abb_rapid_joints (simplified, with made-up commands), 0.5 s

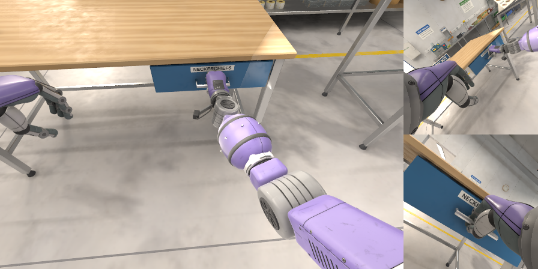R joints 72 -1 -19 50 -68 -15 80, 786 -89 694, 71 0 -70, 70 0 71, 0, tips 14 42 122, 22 50 125, 3 52 124, -12 46 121. L joints 108 92 -75 135 68 -39 27, 470 253 872, 23 -11 -97, -87 42 -26, 26, tips 15 -27 124, 21 -68 125, 4 -68 125, -13 -68 122. Torso joints 276. Base. Head -5 52. Camera 200 -6 1150, 61 -5 -79, -9 -100 0
T_ROB_R: MoveAbsJ [72.0,-1.4,-18.8,50.2,-68.4,-15.3,80.0], v10, fine, tool0;
T_ROB_R: g_MoveTo 0.0;
T_ROB_R: Set_thumb [13.8,42.2,121.7];
T_ROB_R: Set_index [22.1,50.4,124.6];
T_ROB_R: Set_middle [3.5,51.7,123.8];
T_ROB_R: Set_ring [-11.9,45.6,120.7];
T_ROB_L: MoveAbsJ [108.3,92.3,-75.1,134.7,67.8,-39.0,27.2], v10, fine, tool0;
T_ROB_L: g_MoveTo 26.1;
T_ROB_L: Set_thumb [15.2,-26.6,124.2];
T_ROB_L: Set_index [21.1,-67.6,125.4];
T_ROB_L: Set_middle [3.9,-67.7,125.2];
T_ROB_L: Set_ring [-12.8,-67.7,122.0];
Set_torso [275.8];
Set_base [0.0,0.0,0.0];
Set_head [-4.9,52.0];

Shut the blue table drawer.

T_ROB_R: MoveAbsJ [72.0,-1.5,-18.7,49.9,-69.1,-15.2,80.6], v10, fine, tool0;
T_ROB_R: Set_thumb [14.7,38.6,123.2];
T_ROB_R: Set_index [22.0,53.7,125.8];
T_ROB_R: Set_middle [3.2,57.0,125.5];
T_ROB_R: Set_ring [-12.8,54.2,121.9];
T_ROB_L: g_MoveTo 25.8;
T_ROB_L: Set_thumb [15.1,-26.7,124.2];
T_ROB_L: Set_index [21.1,-67.5,125.3];
T_ROB_L: Set_middle [3.9,-67.6,125.2];
Set_base [0.1,0.0,0.0];
Set_head [-5.1,51.9];
